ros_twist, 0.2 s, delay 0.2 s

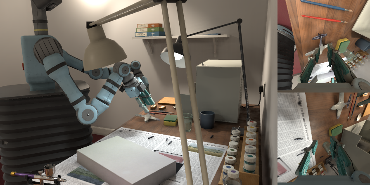R 461 -213 139, 57 15 -81, 63 56 54, 39. L 555 26 88, 10 -51 -85, 77 -50 39, 23. Camera 23 -1297 462, 34 92 -22, 94 -35 -3

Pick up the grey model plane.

right_twist: {linear: {x: 0.000, y: 0.001, z: -0.042}, angular: {x: 0.00, y: 0.00, z: 0.00}}
right_gripper: {position: 0.039}
left_twist: {linear: {x: -0.003, y: -0.002, z: -0.040}, angular: {x: 0.00, y: 0.00, z: 0.00}}
left_gripper: {position: 0.023}
